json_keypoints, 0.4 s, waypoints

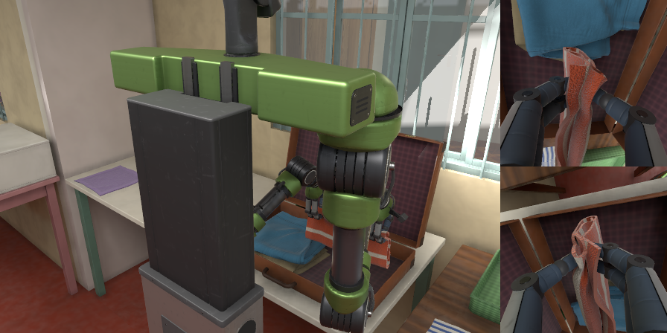R 537 -109 979, 22 0 -97, -97 10 -22, 7, tips 0 -12 142, 12 11 144, -12 13 144. L 536 121 980, 22 0 -97, 97 8 22, 6, tips 0 13 143, 12 -11 144, -12 -11 144. Base. Camera -568 -541 1699, 69 61 -39, 65 -76 -2
{"right": {"points": [509.8, -108.7, 1096.4, 549.5, -110.2, 982.4, 523.8, -107.5, 976.5], "thumb": [0.0, -11.8, 142.1], "index": [11.5, 10.9, 143.8], "middle": [-11.5, 12.7, 144.3]}, "left": {"points": [509.2, 120.3, 1096.9, 548.9, 121.6, 982.9, 523.3, 119.6, 977.0], "thumb": [0.0, 12.9, 142.8], "index": [11.5, -10.6, 143.7], "middle": [-11.5, -10.6, 143.8]}, "base": [0.0, 0.0, 0.000]}

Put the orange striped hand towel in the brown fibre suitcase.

{"right": {"points": [570.3, -107.9, 1002.4, 607.6, -109.0, 887.9, 588.2, -107.0, 883.3], "thumb": [0.0, 12.3, 128.8], "index": [11.5, -7.1, 135.6], "middle": [-11.5, -8.0, 135.1]}, "left": {"points": [570.3, 121.2, 1003.8, 607.2, 122.1, 889.2, 587.8, 120.6, 884.6], "thumb": [0.0, -12.8, 128.3], "index": [11.5, 7.9, 135.6], "middle": [-11.5, 8.2, 134.9]}, "base": [0.0, 0.1, 0.000]}
